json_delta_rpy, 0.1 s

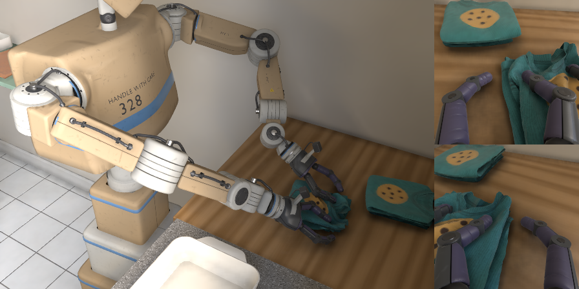R 627 -17 916, 80 37 -47, 37 -92 -9, 41, tips 0 -29 146, 0 29 147. L 615 121 916, 87 -16 -47, -13 -99 9, 43, tips 0 30 146, 0 -29 147. Base. Camera 693 -826 1720, -34 74 -58, 91 42 0

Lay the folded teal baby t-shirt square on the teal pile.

{"right": {"position": {"x": 0.1, "y": 0.0, "z": -0.5}}, "left": {"grip": 0.33, "thumb": {"thumb_x": 0.0, "thumb_y": -1.1, "thumb_z": -0.6}, "index": {"index_x": 0.0, "index_y": 1.1, "index_z": 0.1}}}
